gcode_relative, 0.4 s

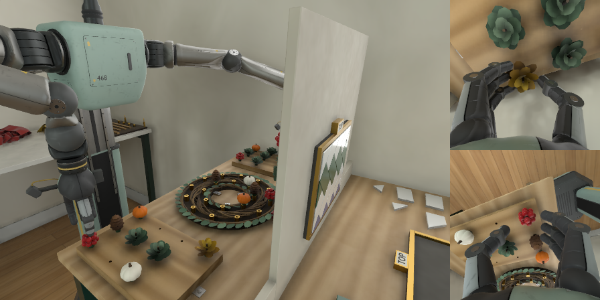R 365 -312 79, 0 0 -100, -94 34 0, 54, tips 0 -36 145, 23 35 147, 0 36 147, -23 35 147. L 603 562 61, 0 0 -100, -87 49 0, 49, tips 0 31 144, 23 -28 146, 0 -36 147, -23 -26 145. Base. Camera 946 -581 470, -49 80 -34, 85 52 0

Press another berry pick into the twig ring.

T1 G91 G1 X0.1 Y0.0 Z-0.4 A0.0 B0.0 C0.0 S54.1
T2 G91 G1 X-4.7 Y-45.4 Z54.7 A0.0 B0.0 C0.0 S34.1
